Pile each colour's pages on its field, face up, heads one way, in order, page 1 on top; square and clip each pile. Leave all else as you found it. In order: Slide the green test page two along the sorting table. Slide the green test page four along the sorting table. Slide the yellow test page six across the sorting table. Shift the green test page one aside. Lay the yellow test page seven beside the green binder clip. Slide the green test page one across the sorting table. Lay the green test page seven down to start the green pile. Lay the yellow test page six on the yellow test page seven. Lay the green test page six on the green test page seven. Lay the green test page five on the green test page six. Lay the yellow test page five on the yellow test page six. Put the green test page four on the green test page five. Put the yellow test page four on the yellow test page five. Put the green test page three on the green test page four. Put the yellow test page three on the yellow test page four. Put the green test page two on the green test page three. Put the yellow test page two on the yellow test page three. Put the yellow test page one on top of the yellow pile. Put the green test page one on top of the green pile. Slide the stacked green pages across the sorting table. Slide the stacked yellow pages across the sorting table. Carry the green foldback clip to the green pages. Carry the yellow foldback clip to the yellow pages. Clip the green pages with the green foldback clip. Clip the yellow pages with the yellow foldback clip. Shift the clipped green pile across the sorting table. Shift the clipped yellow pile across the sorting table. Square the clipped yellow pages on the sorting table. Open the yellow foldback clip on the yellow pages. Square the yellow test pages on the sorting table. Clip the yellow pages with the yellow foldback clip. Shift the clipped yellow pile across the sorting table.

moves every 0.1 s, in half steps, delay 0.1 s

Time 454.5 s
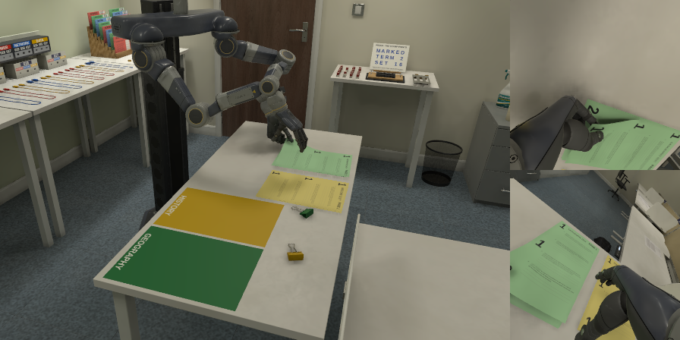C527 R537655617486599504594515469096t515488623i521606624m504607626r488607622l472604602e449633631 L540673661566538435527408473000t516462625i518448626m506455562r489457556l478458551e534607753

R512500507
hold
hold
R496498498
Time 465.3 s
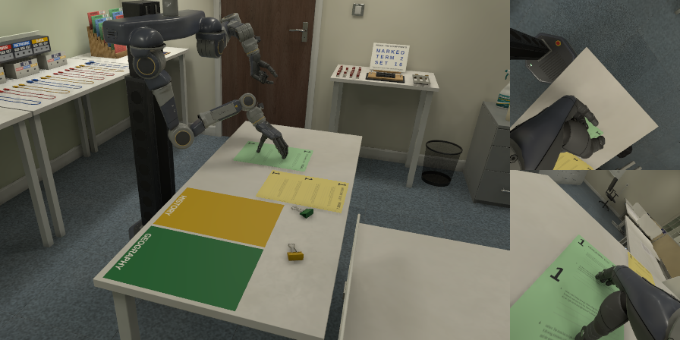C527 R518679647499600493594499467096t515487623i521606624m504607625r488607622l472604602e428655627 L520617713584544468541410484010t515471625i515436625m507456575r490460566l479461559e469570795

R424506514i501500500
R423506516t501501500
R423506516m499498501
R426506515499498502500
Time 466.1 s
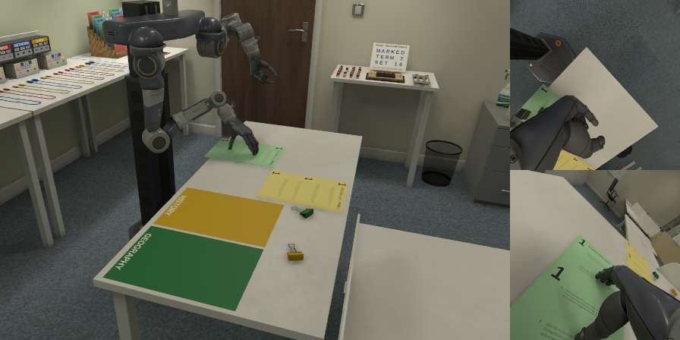C527 R488679653499600493595498468096t516487622i522606624m503607625r488607622l472604602e403660627 L520617713584544468541410484010t515471625i515436625m507456575r490460566l479461559e469570795

R457506459t500503501i499500500m501496501
R467506442t500503501
R473506433t500505501
R475506428t500506501
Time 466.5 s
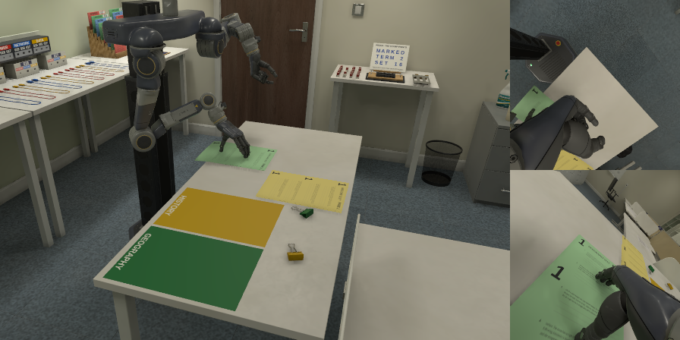C527 R480679644499600493595498468096t516488622i521606624m504607625r488607622l472604602e390658627 L520617713584544468541410484010t515471625i515436625m507456575r490460566l479461559e469570795

R475506428t499505501m500495501
R475506428
R476506426
R476506426t498503500
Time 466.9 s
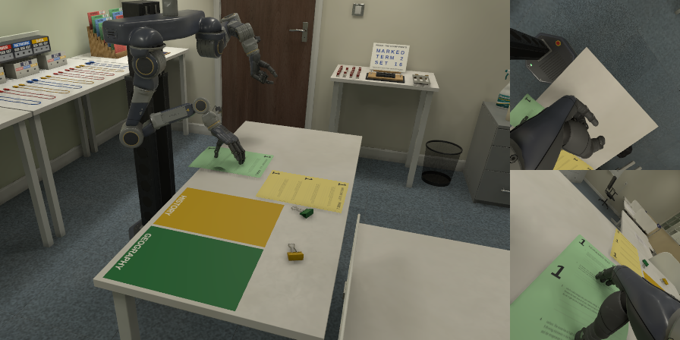C527 R475679628499600493595499468096t516489623i521606624m505607625r488607622l472604602e379656630 L520617713584544468541410484010t515471625i515436625m507456575r490460566l479461559e469570795

R476506426m499494500
R475506428
R475506428m499495501
R477506429t499502501
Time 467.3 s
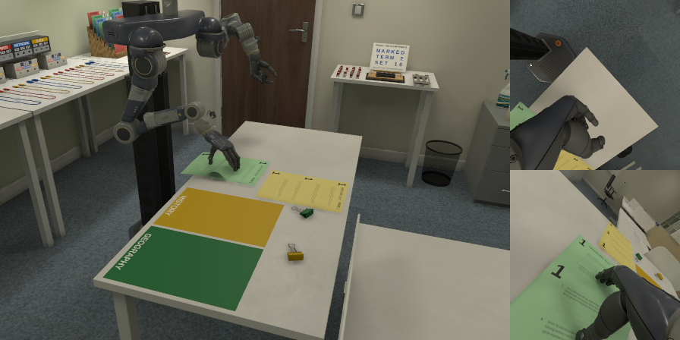C527 R471679613499600493595499468096t515491622i521606624m504605625r488607622l472604602e374654634 L520617713584544468541410484010t515471625i515436625m507456575r490460566l479461559e469570795

R475506428i501500500
R475506428
R476506426m499497501
R478506427m500498501
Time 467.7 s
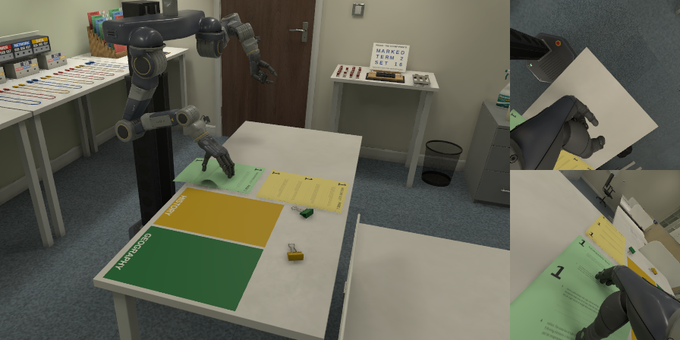C527 R467679598499600493595499468096t515490623i521606624m504604625r488607622l472604602e375654638 L520617713584544468541410484010t515471625i515436625m507456575r490460566l479461559e469570795

R477506429t500502500
R475506428m500499501
R475506428
R475506428
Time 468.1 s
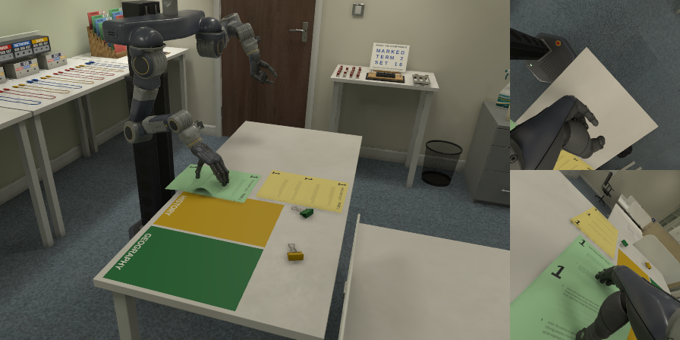C527 R463679582499600493595499467096t515491623i521606624m504606626r488607622l472604602e383656639 L520617713584544468541410484010t515471625i515436625m507456575r490460566l479461559e469570795

R475506428m500498500
R477506429
R477506429
R474506430
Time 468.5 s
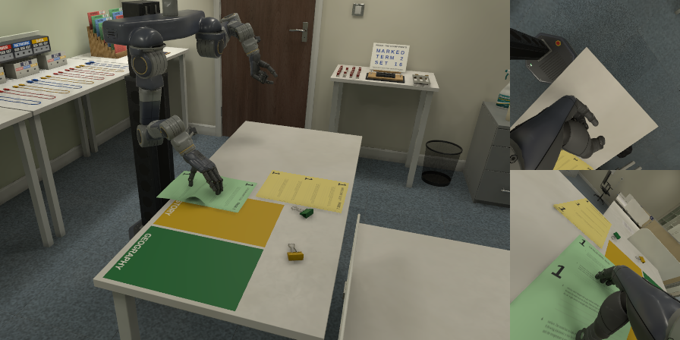C527 R458679567499600493595499467096t515491623i521606624m504606625r488607622l472604602e395659636 L520617713584544468541410484010t515471625i515436625m507456575r490460566l479461559e469570795

R474506430500500500500
R477506429t500501501m500499501
R477506429
R475506428
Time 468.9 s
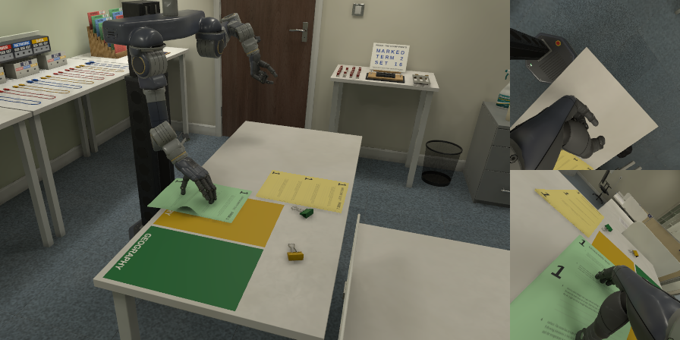C527 R454679552499600493595499467096t515490623i521606624m504605625r488607622l472604602e410659629 L520617713584544468541410484010t515471625i515436625m507456575r490460566l479461559e469570795

R475506428
R474506430
R474506430m499500500
R474506430t500501500
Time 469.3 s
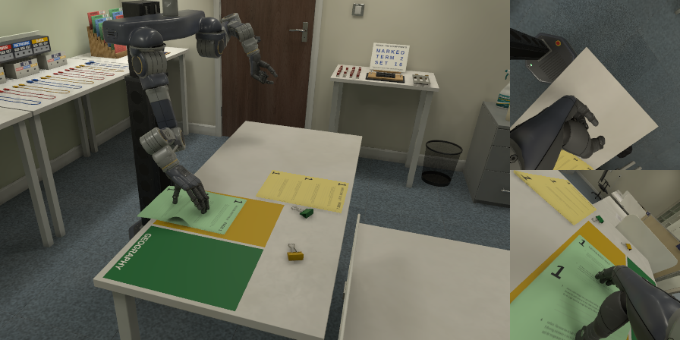C527 R450679536499600493595499467096t515491623i521606624m504605626r488607622l472604602e421656617 L520617713584544468541410484010t515471625i515436625m507456575r490460566l479461559e469570795

R475506428m499501500
R477506429
R476506430m500501500
R476506435
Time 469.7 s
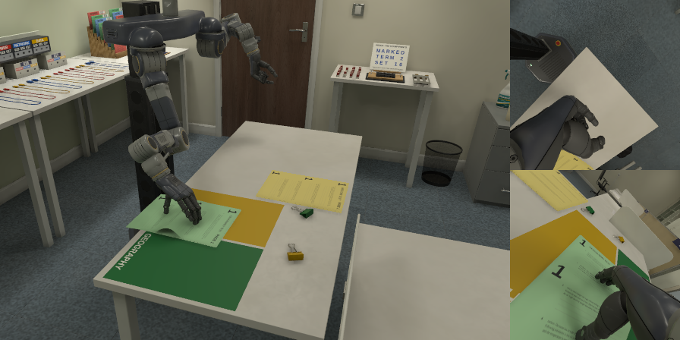C527 R445679521499600494595499467096t516492623i521606624m503606626r488607622l472604602e427651603 L520617713584544468541410484010t515471625i515436625m507456575r490460566l479461559e469570795

R483506460
hold
R496506498
hold
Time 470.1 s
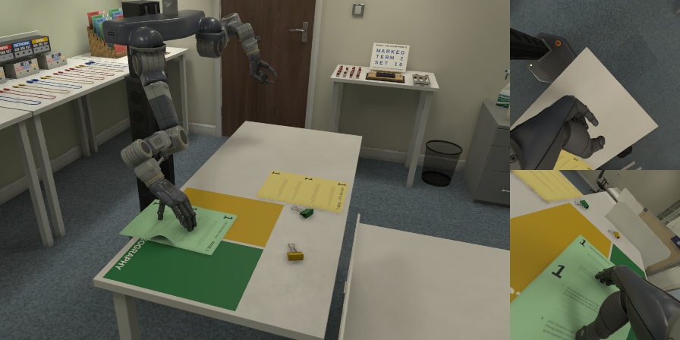C527 R443679514498600493595499467096t516492623i521606624m504606625r488607622l472604602e427647595 L520617713584544468541410484010t515471625i515436625m507456575r490460566l479461559e469570795

Rm500501500
R490506478
R482506451
R479506434e497462442
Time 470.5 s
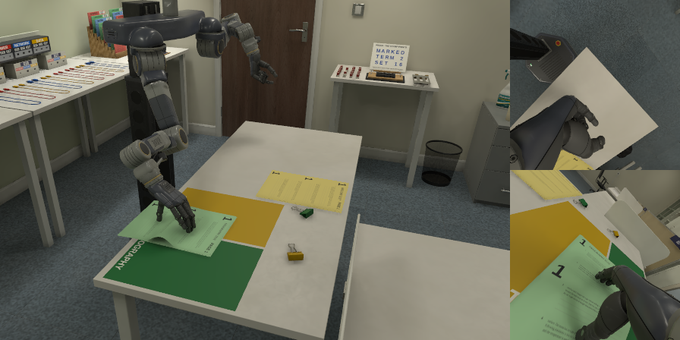C527 R442679511498600493595499467096t516492623i522606624m504606625r488607622l472604602e427646593 L520617713584544468541410484010t515471625i515436625m507456575r490460566l479461559e469570795

R476506430
R476506430
R476506430
R479506443
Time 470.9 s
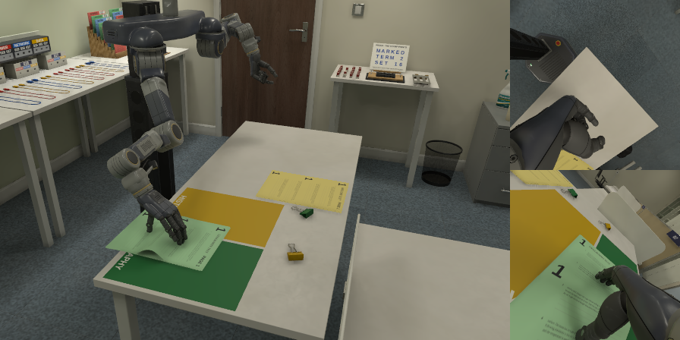C527 R438679495498600494595499467096t516492623i522606624m504607625r488607622l472604602e425637579 L520617713584544468541410484010t515471625i515436625m507456575r490460566l479461559e469570795

R486506463
R491502481
R494496493
R496488498
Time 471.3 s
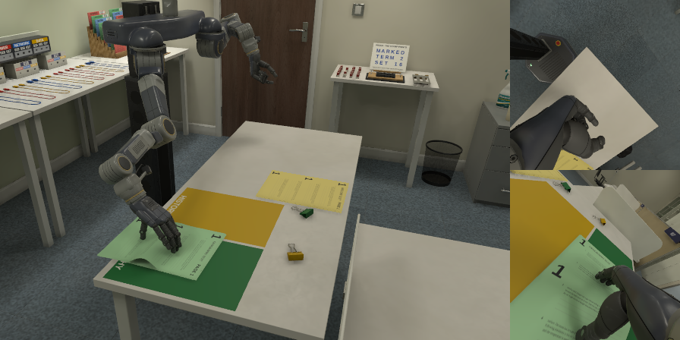C527 R436679488498600494595500467096t516492623i522606624m504607625r488607622l472604602e421629571 L520617713584544468541410484010t515471625i515436625m507456575r490460566l479461559e469570795

R497478501m500500499
R499466502t500497500m500499500
R499456502t500496500
R503436503
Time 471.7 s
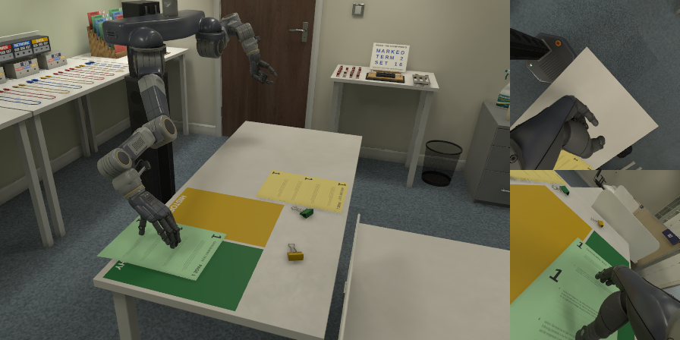C527 R436674488499600493595499467096t515490623i522606624m504607625r488607622l472604602e421629571 L520617713584544468541410484010t515471625i515436625m507456575r490460566l479461559e469570795

R508420508t500499500
R524428519
R544450535502500501500
R563474550503500503500
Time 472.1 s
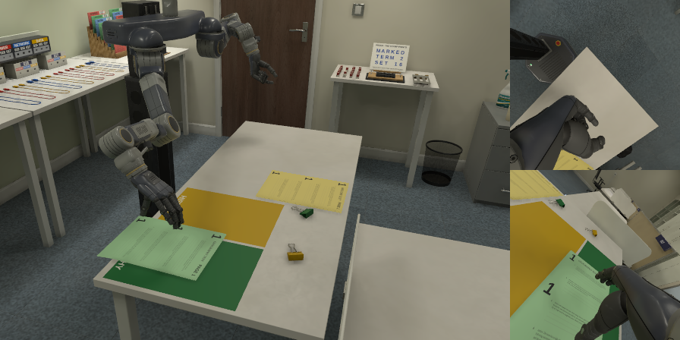C527 R440659491499600493595499467096t515488623i522606624m504606625r488607622l472604602e425627571 L520617713584544468541410484010t515471625i515436625m507456575r490460566l479461559e469570795

R577490558505500504500e550522544
R584498563
R583498565504500502500
R582498562503500503500
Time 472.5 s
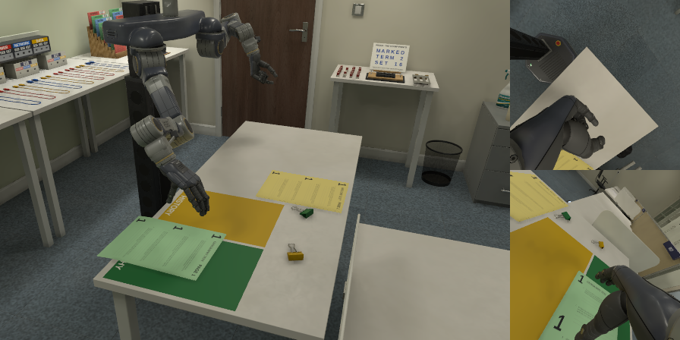C527 R457657504496600495594502467096t515488623i522606624m504606625r488607622l472604602e435632580 L520617713584544468541410484010t515471625i515436625m507456575r490460566l479461559e469570795

R582498562503500503500
R582498562505500502500
R582498562504500502500
R584500563503500503500
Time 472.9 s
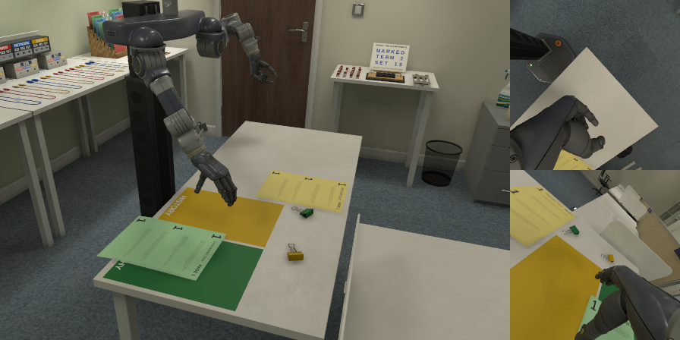C527 R475656518493600498594506467096t515488623i522606624m504606625r488607622l472604602e442636590 L520617713584544468541410484010t515471625i515436625m507456575r490460566l479461559e469570795

R584498563503500503500e531500540
R583498561504500502500
R583498561504500502500
R582498562503500503500
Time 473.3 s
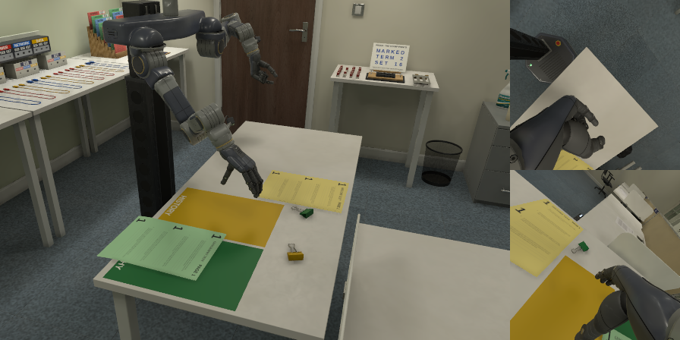C527 R494656532491600500594509467096t515488623i522606624m504606625r488607622l472604602e448637599 L520617713584544468541410484010t515471625i515436625m507456575r490460566l479461559e469570795

R582498562503500503500
R582498562504500502500
R582498562504500502500
R583498561504500502500
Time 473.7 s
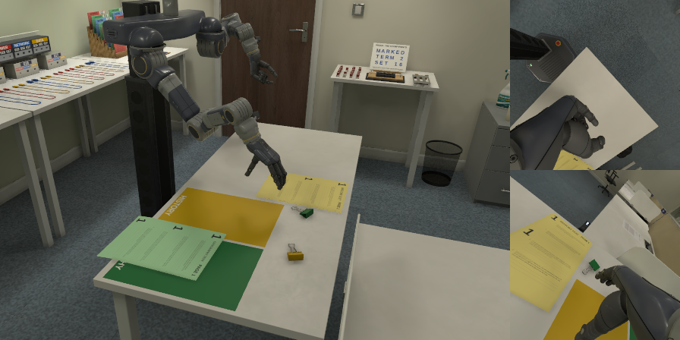C527 R513656546488599503594512467096t515488623i522606624m504606625r488607622l472604602e453635606 L520617713584544468541410484010t515471625i515436625m507456575r490460566l479461559e469570795

R581498560504500502500
R556498542
R521498518500500500500
hold
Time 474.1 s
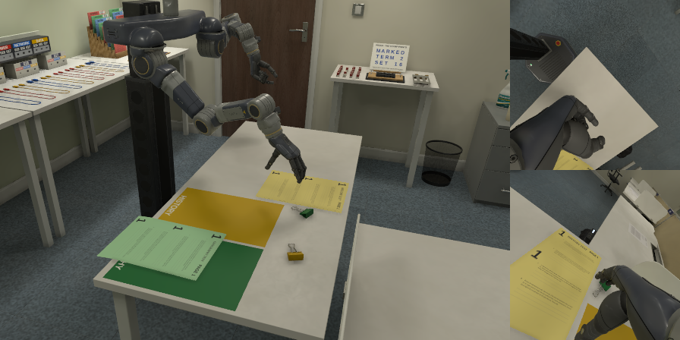C527 R528656557487599504594514468096t515488623i522606624m504606625r488607622l472604602e458631609 L521617713584544468541410484010t515471625i515436625m507456575r490460566l479461559e469570795

hold
hold
hold
hold
R522520525495500496500 Lt500505500i500494500
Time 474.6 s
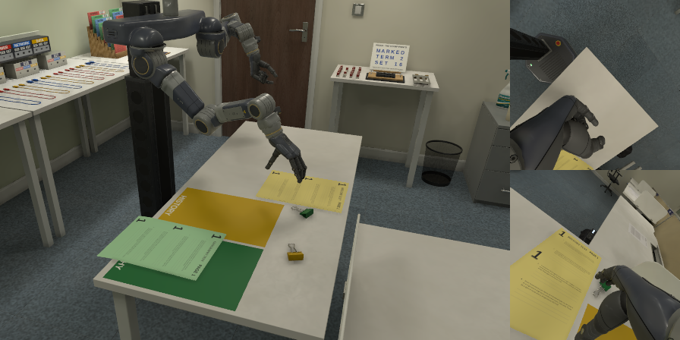C527 R528656557487599504594514468096t515488623i522606624m504606625r488607622l472604602e458631610 L520617713584544468541410484010t515471625i515436625m507456575r490460566l479461559e469570795

R546542549491500490500 Lt500514500i500486500
R557550560490500489500e492524547 Lt500521500i500478500
R556548557488502488500 Lt500526500i500474500
R545552551490502489500 Lt500526499i500474499
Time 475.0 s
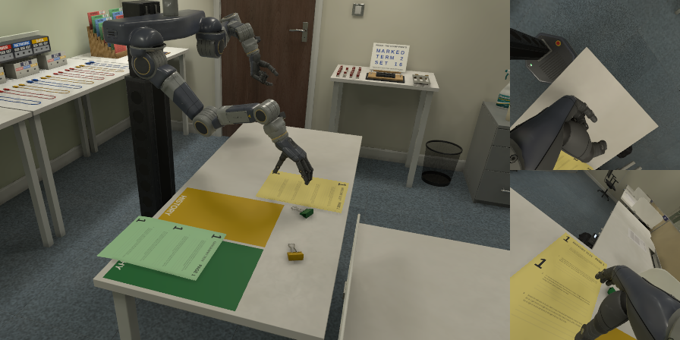C527 R536663565492600499594507467096t515488623i521606624m504606625r488607622l472604602e457635616 L520617713584544468541410484029t515483625i515423626m507456575r490460566l479461559e469570795

R532554536492500492500 Lt500521498i500481498
R520550520
R507542510499500497500
R499530502
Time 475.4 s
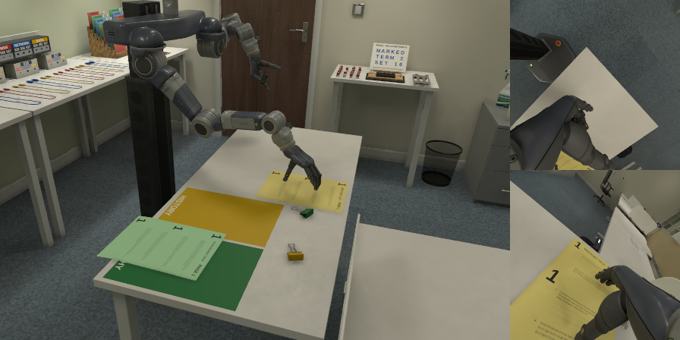C527 R545675573497600493594500466096t515488623i522606624m504606625r488607622l472604602e455638621 L520617713584544468541410484070t515511623i515396624m507456575r490460566l479461559e469570795

R496520500
R487510501
R473506506
R456506511
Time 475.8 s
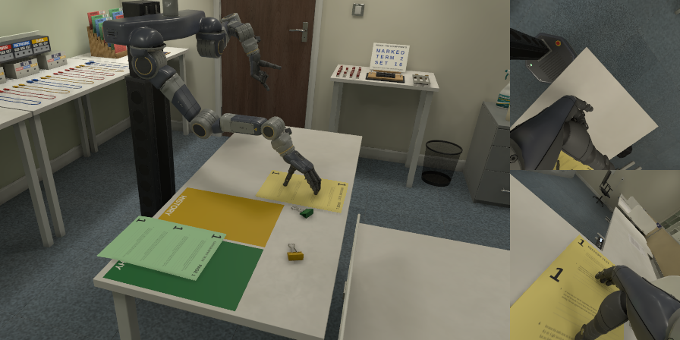C527 R544679574499600493594499466096t515488623i522606624m504606625r488607622l472604602e453640622 L520617713584544468541410484071t515512623i515397624m507456575r490460566l479461559e469570795

R440508517
R432508520
R428506519
R430506519502498501500t501499500
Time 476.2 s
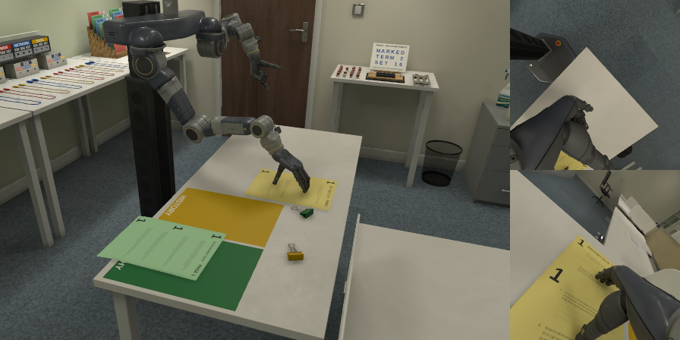C527 R534679577499600493594498466096t515488623i522606624m504606625r488607622l472604602e444647626 L520617713584544468541410484071t515512623i515397624m507456575r490460566l479461559e469570795

R430506519
R430508519
R430506519
R428506519m501501500
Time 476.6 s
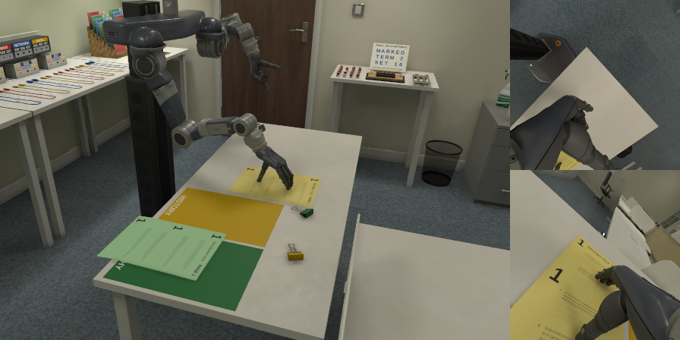C527 R519679582499600493594498467096t514488623i522606624m504606625r488607622l472604602e432654629 L520617713584544468541410484071t515512623i515397624m507456575r490460566l479461559e469570795

R428508519
R430508515501498503500
R431506507
R433506494
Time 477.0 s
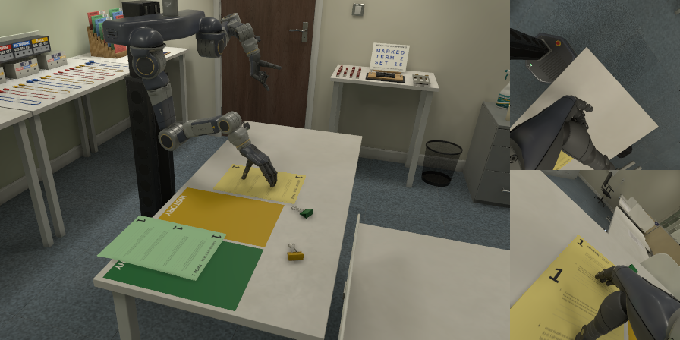C527 R505679585499600493594499467096t515488623i522606624m505607625r488607622l472604602e419658630 L520617713584544468541410484071t515512623i515397624m507456575r490460566l479461559e469570795

R433506483t501499500m499500500
R433506475
R433506468500500500500
R434506466
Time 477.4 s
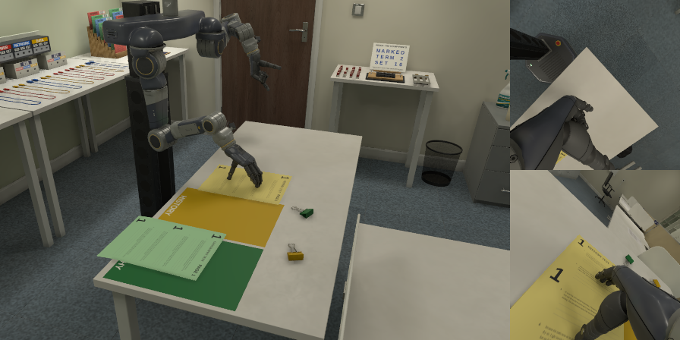C527 R491679583499600493595499468096t515488623i521606624m504606625r488607622l472604602e408660631 L520617713584544468541410484071t515512623i515397624m507456575r490460566l479461559e469570795

R434506466
R436506467t500499500
R434506466
R434506466
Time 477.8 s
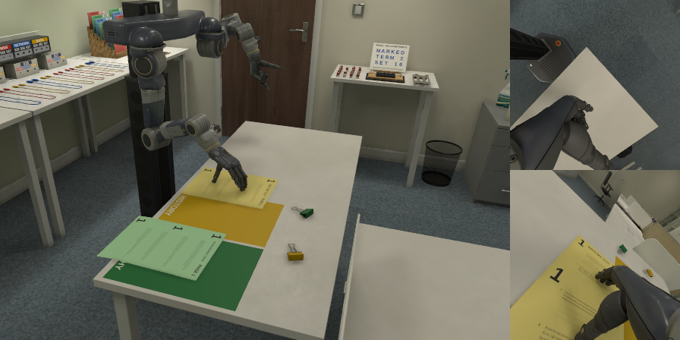C527 R478679575499600493595499467096t516488623i521606624m504606625r488607622l472604602e402660632 L520617713584544468541410484071t515512623i515397624m507456575r490460566l479461559e469570795

R434506466
R435506469
R439506471m500501501
R453506477
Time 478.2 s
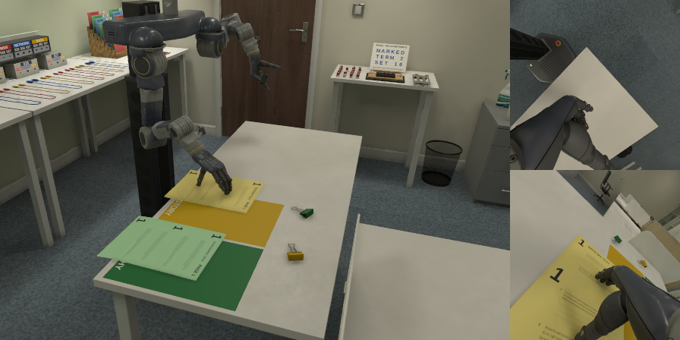C527 R465679569499600493594499467096t516487623i521606624m504606625r488607622l472604602e398659634 L520617713584544468541410484071t515512623i515397624m507456575r490460566l479461559e469570795

R467506485
R480500491
R491494496
R496486498t499500500
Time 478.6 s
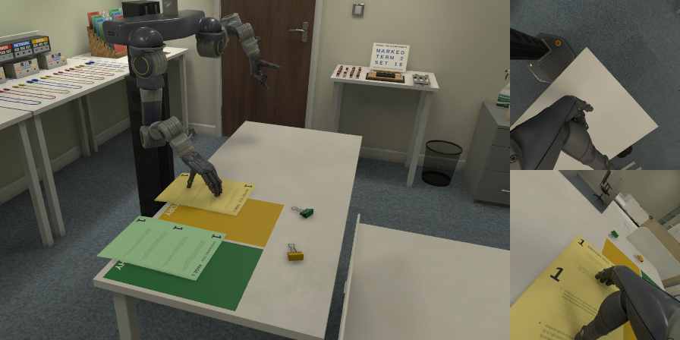C527 R458679565499600493595499467096t516488623i522606624m504607626r488607622l472604602e399659634 L520617713584544468541410484071t515512623i515397624m507456575r490460566l479461559e469570795

R497478501m500499499
R497466501
R497456492
R492454459505500504500
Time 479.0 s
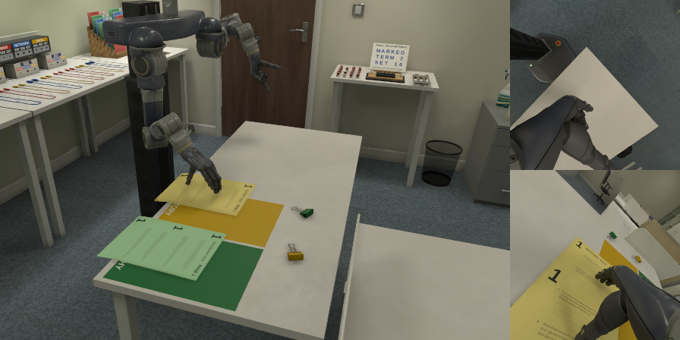C527 R458674565499600493595499467096t515487623i522606624m504606625r488607622l472604602e402660633 L520617713584544468541410484071t515512623i515397624m507456575r490460566l479461559e469570795

R486456424509500509500e644476426
R484456408510500511500
R485454406510500511500
R483454405509500510500
